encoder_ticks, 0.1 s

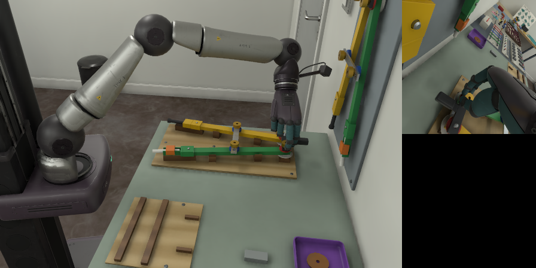R joints -15 49 -17 53 -23 89 107, 658 -39 64, 1 -1 -100, -21 -98 1, 7, tips 21 38 123, 23 54 124, 8 65 126, -10 43 56, -22 42 51. Torso joints 491. Base. Camera 334 -785 593, 9 83 -54, 99 -12 -1
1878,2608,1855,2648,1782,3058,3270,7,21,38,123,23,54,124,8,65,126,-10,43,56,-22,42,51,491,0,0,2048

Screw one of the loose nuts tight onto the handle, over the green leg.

1879,2607,1858,2652,1786,3062,3268,13,21,33,123,23,60,124,8,68,126,-11,43,56,-21,41,51,491,0,0,2048
